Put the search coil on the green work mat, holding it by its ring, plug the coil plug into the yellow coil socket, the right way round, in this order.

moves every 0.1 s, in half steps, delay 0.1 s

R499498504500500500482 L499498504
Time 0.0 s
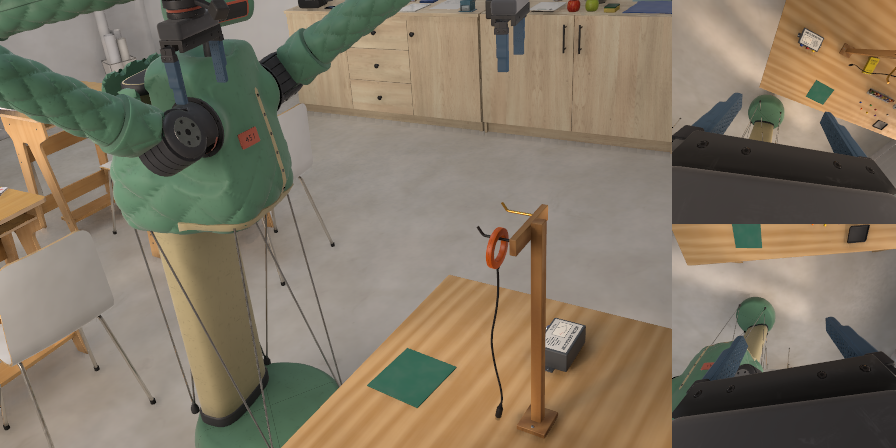C527 R434583552500600500455500411110e311551572 L578600599500600500455500411110e552564722

R511506502497500496500 L496514503
R530522496492502489500 L495540497498502498500
R555542490486504482500 L494574491497504496500
R576558482483504475500 L491602485495504495500e522542488
R587564478480504471500 L490616481495504493500e522544486
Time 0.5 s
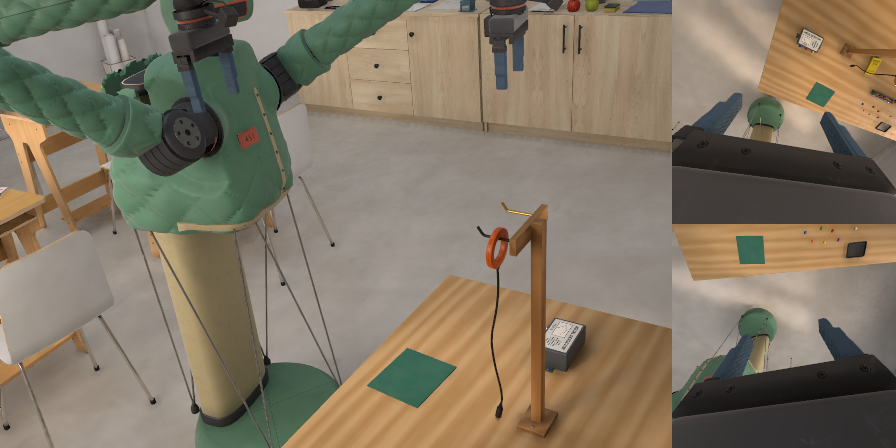C527 R447592548513599491453498412092e314553568 L576616596503600498453499412110e555569723

R591566477480504471500 L490622481495504493500e521548482
R593564476480504471500 L490620481495504493500e522552478
R593562476480504471500 L493620483495504495500e522556474
R591558477480504471500 L494616481495504495500e519556470
R591558475482504471500 L496618480497504494500e516560466
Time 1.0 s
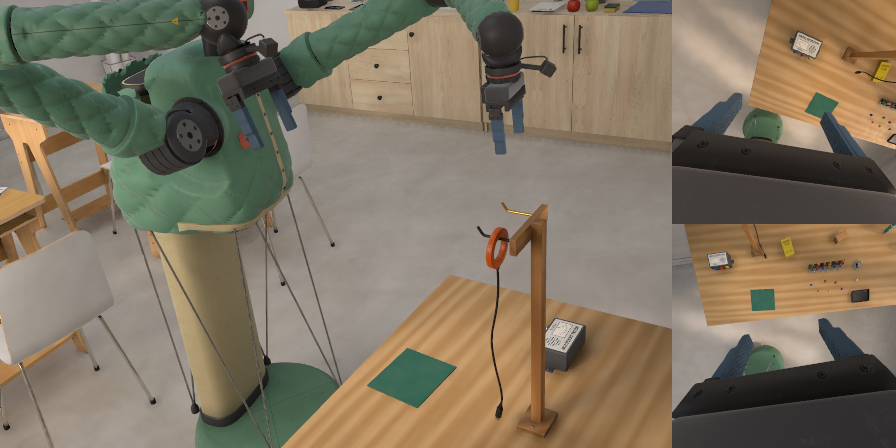C527 R471609541535590474449495414092e323552561 L575648590508600494450499413110e560580720

R593558472482504471500 L496620480497504494500e515564463
R594556470482502471500 L498620478495506495500e513564461
R592554471482502471500 L500618478495506493500
R594554470485502472500 L500620478495504493500
R594552470485502472500 L500620480497504494500
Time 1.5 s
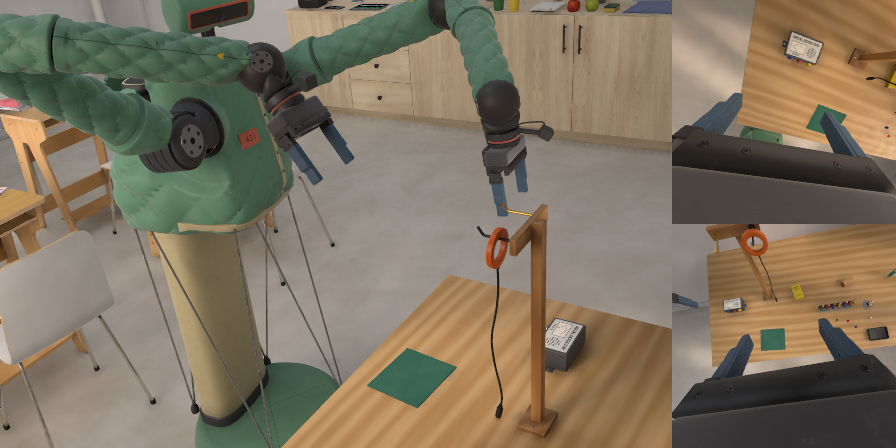C527 R495624533553575461445496416092e341547555 L575680584513599491447499415110e564594714

R594550468485502472500 L500618480497504494500e505572452
R592548469485502472500 L502618477497504493500e501570451
R591548467485502474500 L502616477495504493500e499572449
R589548467485502474500e599568422 L502616477495504495500e497578450
R587544467485502476500e599564433 L504610477495502495500
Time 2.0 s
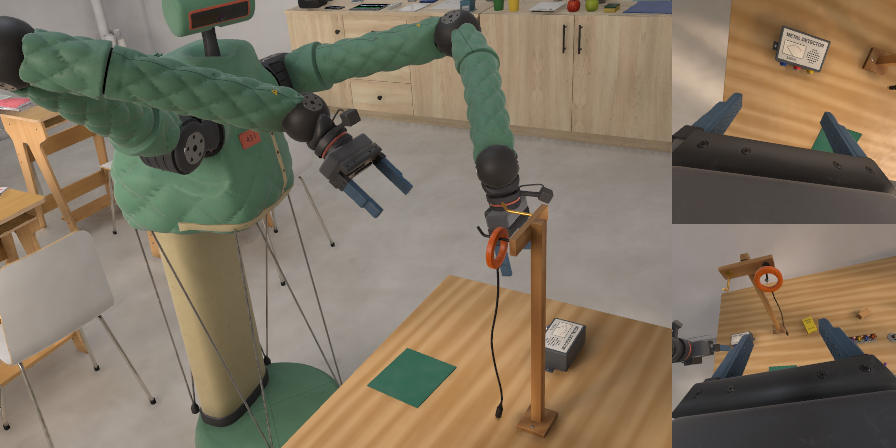C527 R516636524566558452443497418092e363555540 L576708578517598488444499417110e565609704

R586540470487502476500e598568435 L506606478497502494500
R586540472487502476500e596576437 L506606478497504494500
R578536471488502478500 L507598480497504494500
R565530476488500482500 L503584485
R548520483491500485500 L502558489497502496500
